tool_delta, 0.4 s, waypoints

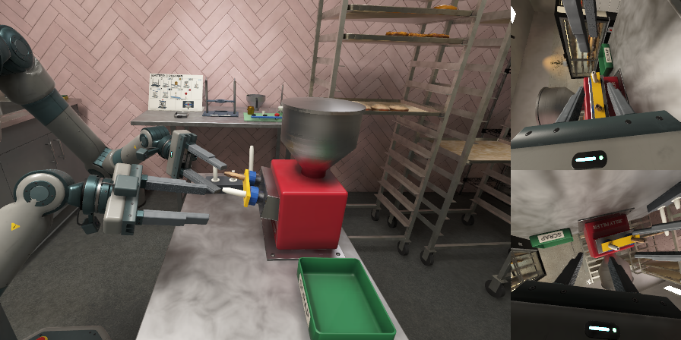R -100 288 477, 92 24 31, -19 -41 89, 62. L -84 294 614, 78 18 -60, -24 97 -2, 56. Base. Camera 440, 1 40 92, 100 -4 0

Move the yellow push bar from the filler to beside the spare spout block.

R500499500 L476499550500500500500 B500500500
